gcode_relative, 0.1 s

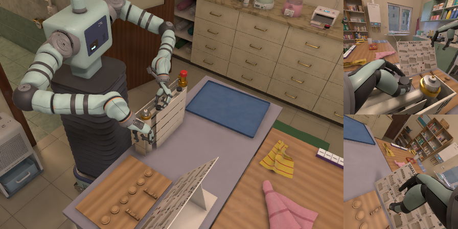R 496 -397 1140, 0 0 -100, 99 17 0, 23, tips 13 15 105, 12 64 105, 6 37 62. L 456 -148 1097, -20 -72 -67, -96 27 0, 10, tips 13 -24 104, 18 -57 106, 5 -36 56. Base. Camera 821 -1034 1968, -23 68 -69, 93 36 4

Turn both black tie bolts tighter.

T1 G91 G1 X0.0 Y0.0 Z0.0 A0.0 B0.0 C0.0 S23.7
T2 G91 G1 X-1.0 Y-0.5 Z0.2 A0.0 B0.0 C-3.2 S0.0
T2 M100 (thumb) 1.4 -2.2 -1.1
T2 M100 (index) 0.6 2.7 -0.9
